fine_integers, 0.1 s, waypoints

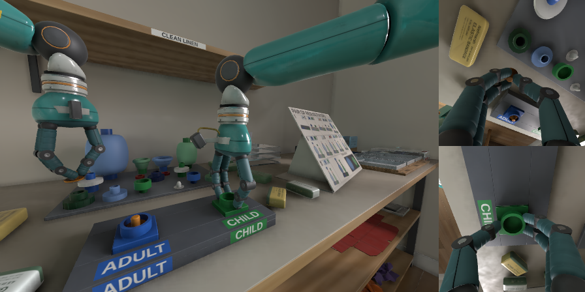R 467 78 49, 0 2 -100, 71 70 2, 33, tips 0 -25 145, 12 25 146, -12 25 146. L 385 382 104, 0 0 -100, 96 -27 0, 0, tips 0 9 145, 12 -8 146, -12 -8 147. Base. Camera 181 24 184, 96 26 -11, 26 -97 0
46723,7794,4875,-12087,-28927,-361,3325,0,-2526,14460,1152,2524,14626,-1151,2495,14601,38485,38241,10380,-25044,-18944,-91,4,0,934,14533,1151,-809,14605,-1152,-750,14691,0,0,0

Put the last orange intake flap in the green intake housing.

46709,7786,4713,-12087,-28924,-358,4747,0,-3423,14480,1152,3425,14637,-1152,3388,14606,38544,38174,10400,-25045,-18943,-88,0,0,556,14389,1151,-535,14483,-1151,-364,14528,3,-13,0
